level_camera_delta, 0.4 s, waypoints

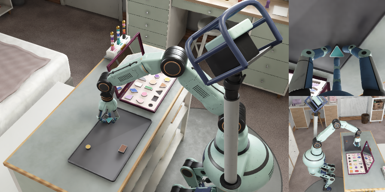R -154 1248 1137, 0 100 0, -87 0 50, 34, tips 0 -25 147, 22 13 146, -22 12 146. Base. Camera 1272, 2 69 72, 100 -2 0

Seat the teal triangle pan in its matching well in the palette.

R499500499500500500494t500503500i499499500m501499500 B500500500
